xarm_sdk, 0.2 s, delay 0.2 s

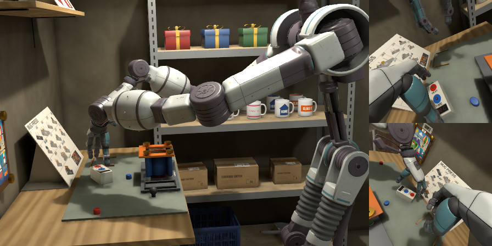R 801 -288 218, 0 0 -100, 90 43 0, 34, tips 21 31 153, 34 85 155, 9 85 155. L 875 -106 104, 1 0 -100, -47 88 0, 119, tips 21 14 152, 34 -130 154, 9 -130 155. Base. Camera 656 1652 623, -7 -97 -22, -100 8 -3
right.set_servo_cartesian([800.6, -287.7, 217.9, -180.0, 0.2, 115.7])
right.set_gripper_position(240)
right.move_thumb(21.0, 31.1, 153.3)
right.move_index(33.5, 85.1, 154.8)
right.move_middle(8.9, 85.1, 154.6)
left.set_servo_cartesian([875.0, -105.8, 104.5, -179.9, 0.3, -151.9])
left.set_gripper_position(850)
left.move_thumb(21.2, 14.0, 151.7)
left.move_index(33.7, -129.6, 153.7)
left.move_middle(8.9, -130.3, 154.9)
base.move(0.0, 0.0, 0.0)

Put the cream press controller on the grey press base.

right.set_servo_cartesian([800.5, -287.6, 217.8, -180.0, 0.2, 115.7])
right.set_gripper_position(241)
right.move_thumb(21.2, 31.1, 153.3)
right.move_middle(8.6, 85.2, 155.1)
left.set_servo_cartesian([875.0, -105.7, 92.1, -179.9, 0.3, -151.9])
left.move_thumb(21.4, 14.1, 151.7)
left.move_index(33.6, -129.6, 153.9)
left.move_middle(8.8, -130.6, 154.8)
base.move(-0.1, 0.0, 0.0)
